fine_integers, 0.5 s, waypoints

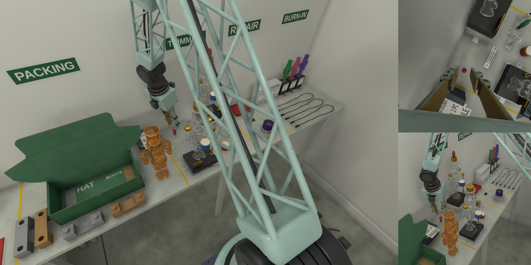R 768 -97 860, 6 -20 -98, -96 -29 0, 38. Camera 49 169 1566, 60 -36 -72, -51 -86 0
76767,-9710,86042,24173,-17906,2530,3849

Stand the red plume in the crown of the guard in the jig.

76823,-9641,81152,24177,-17900,2523,3850
